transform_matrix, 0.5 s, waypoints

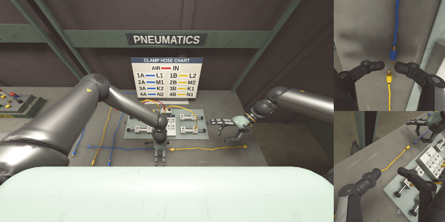R 340 -316 222, -35 64 -68, 60 72 35, 30, tips 0 -24 145, 23 102 129, 0 23 147, -23 102 130. L 317 39 52, -6 2 -100, 100 -3 -6, 15, tips 0 17 129, 23 -102 129, 0 -16 131, -23 -102 129. Base. Head 0 57. Camera 124 -1 818, 54 0 -84, 0 -100 0
right matrix: -0.716 0.602 -0.354 0.340 0.287 0.715 0.637 -0.316 0.637 0.355 -0.685 0.222; gripper: 0.030; thumb: 0.000 -0.024 0.145; index: 0.023 0.102 0.129; middle: 0.000 0.023 0.147; ring: -0.023 0.102 0.130
left matrix: 0.026 0.998 -0.056 0.317 1.000 -0.025 0.018 0.039 0.017 -0.057 -0.998 0.052; gripper: 0.015; thumb: 0.000 0.017 0.129; index: 0.023 -0.102 0.129; middle: 0.000 -0.016 0.131; ring: -0.023 -0.102 0.129
base: 0.000 0.000 0.000
head: 0.000 0.999

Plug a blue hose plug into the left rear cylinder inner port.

right matrix: -0.715 0.602 -0.354 0.340 0.286 0.715 0.638 -0.317 0.637 0.355 -0.684 0.221; thumb: 0.000 -0.024 0.144; middle: 0.000 0.022 0.146; ring: -0.023 0.102 0.129
left matrix: 0.018 0.998 -0.059 0.322 1.000 -0.016 0.019 0.014 0.018 -0.059 -0.998 0.004; gripper: 0.016
